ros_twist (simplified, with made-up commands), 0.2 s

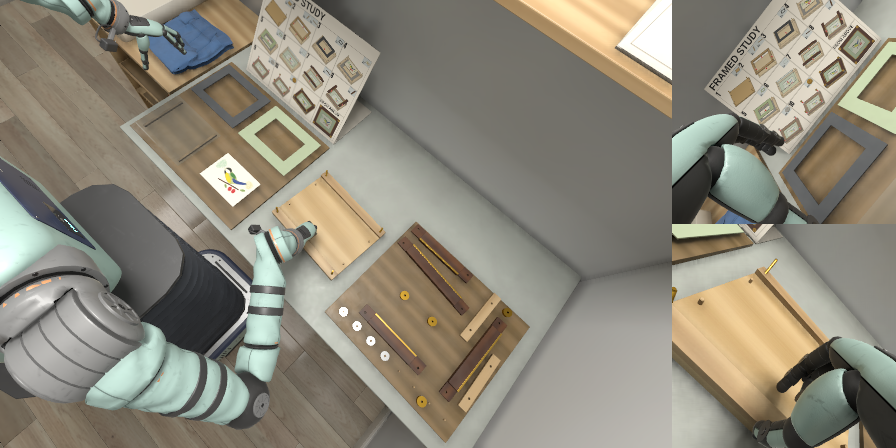R 386 -249 44, -1 2 -100, 99 -10 -1, 19, tips 12 17 104, 13 62 105, 5 36 62. L 447 285 245, 0 -1 -100, -99 17 0, 81, tips 13 10 103, 18 -89 104, 3 -89 105. Base. Camera 200 -437 871, 32 17 -93, 66 -75 8

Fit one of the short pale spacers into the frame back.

right_twist: {linear: {x: -0.003, y: -0.020, z: 0.148}, angular: {x: 0.00, y: 0.00, z: 0.05}}
right_gripper: {position: 0.020}
right_thumb: {thumb_x: 0.000, thumb_y: -0.005, thumb_z: 0.000}
right_index: {index_x: 0.000, index_y: 0.000, index_z: 0.000}
right_middle: {middle_x: 0.000, middle_y: 0.000, middle_z: 0.000}
left_twist: {linear: {x: 0.000, y: 0.000, z: 0.000}, angular: {x: 0.00, y: 0.00, z: 0.00}}
left_gripper: {position: 0.081}
left_thumb: {thumb_x: 0.000, thumb_y: 0.000, thumb_z: 0.000}
left_index: {index_x: 0.000, index_y: 0.000, index_z: 0.000}
left_middle: {middle_x: 0.000, middle_y: 0.000, middle_z: 0.000}
cmd_vel: {linear: {x: 0.000, y: 0.000}, angular: {z: 0.00}}
